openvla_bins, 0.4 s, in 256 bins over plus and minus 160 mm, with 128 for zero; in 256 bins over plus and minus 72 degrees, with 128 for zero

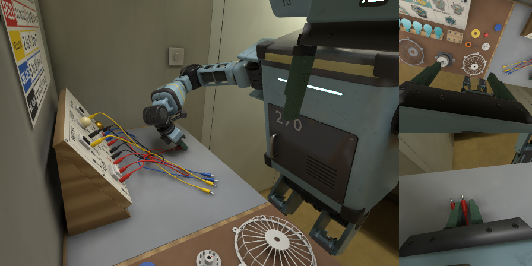R -71 56 908, 42 58 69, 63 36 -69, 19. L 143 -5 211, -7 91 41, -48 -39 78, 110. Base. Camera 441, 7 -91 -41

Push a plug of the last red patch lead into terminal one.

128 128 128 128 128 128 1 128 128 128 128 128 128 255 128 128 128
